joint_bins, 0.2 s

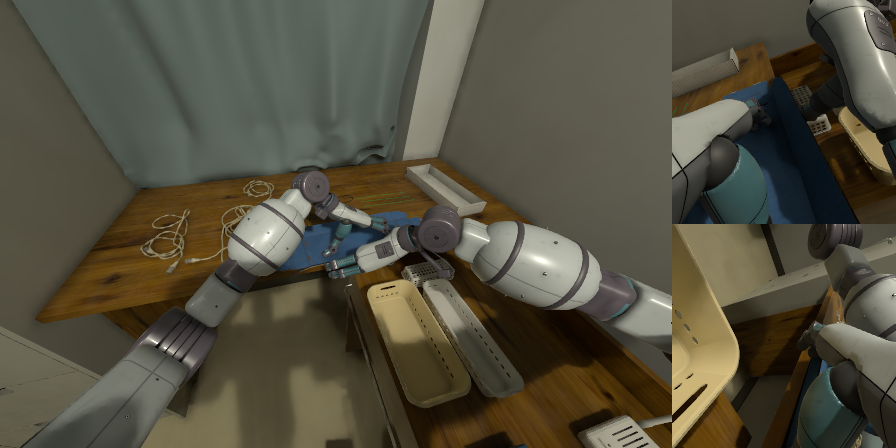R joints 68 60 -50 122 77 -48 -66, 647 -154 101, 59 10 -80, -20 98 -3, 119, tips 26 -43 131, 30 159 130, 7 160 132. L joints 78 10 -44 85 71 -85 -23, 697 -153 98, -23 -7 -97, -17 98 -3, 119, tips 21 45 129, 30 -160 131, 6 -163 129. Torso joints 410. Base. Head -9 40. Camera 226 -12 611, 76 -11 -64, -15 -99 0

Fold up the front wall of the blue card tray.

138 120 127 117 139 113 129 255 127 127 127 128 128 128 128 128 128 128 128 128 128 128 128 128 255 128 128 128 128 128 128 128 129 129 128 128 128 128 128 128
